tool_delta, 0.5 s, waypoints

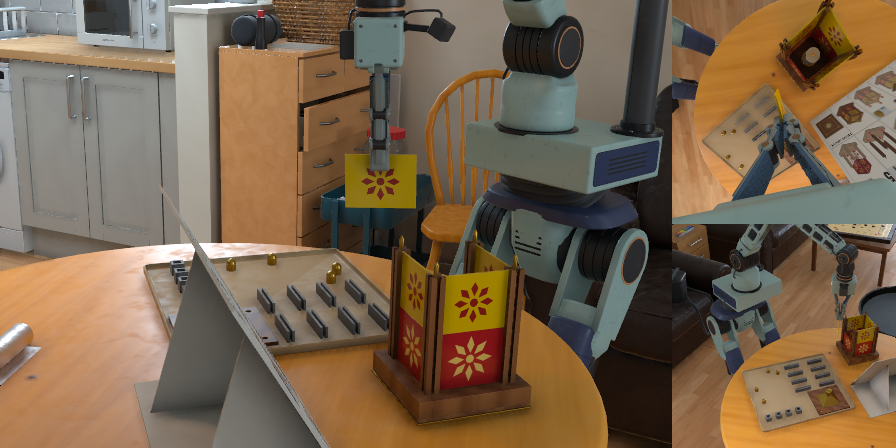R 64 250 1152, 4 100 2, -10 2 -99, 2. Base. Camera 535, 1 29 96, 100 -2 0

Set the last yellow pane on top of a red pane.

R569551485500502459498 B500500500
